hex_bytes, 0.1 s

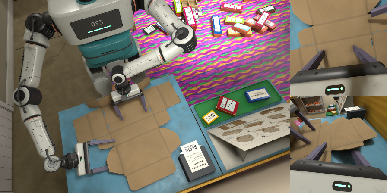R -225 880 153, 82 51 24, 16 20 -97, 100. L -143 899 357, 11 95 -30, -94 0 -34, 120. Base. Camera 917, -8 89 45, 100 9 0

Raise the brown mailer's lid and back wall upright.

84A7C480A7FB7F17DB3888008008008008008000F1800800800
